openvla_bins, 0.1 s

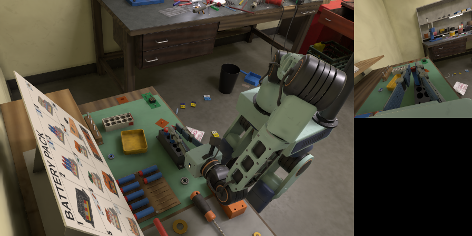R -2 41 959, -52 -55 65, 85 -29 44, 17. Base. Camera 795, 11 -74 -67

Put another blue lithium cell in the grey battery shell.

128 130 130 128 128 128 17 128 128 128
